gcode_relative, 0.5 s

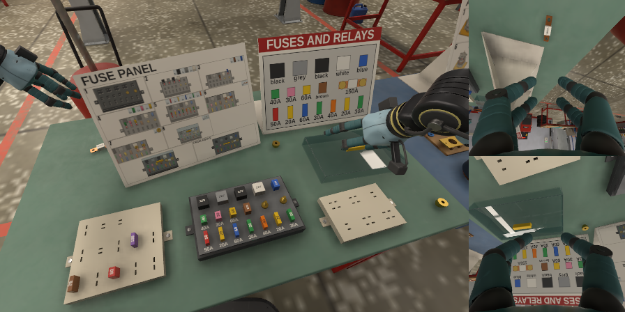R 474 -295 170, 50 1 -87, -2 100 0, 41, tips 18 -29 131, 19 29 131, -19 66 131, -19 -66 131. L 597 436 207, 30 -39 -87, 79 61 0, 31, tips 19 24 131, 19 -23 131, -19 -23 131, -19 23 131. Base. Head 0 52. Camera 129 1 542, 62 0 -78, 0 -100 0

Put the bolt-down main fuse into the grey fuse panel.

T2 G91 G1 X0.5 Y0.0 Z-103.8 A-0.1 B-0.2 C-0.1 S31.0
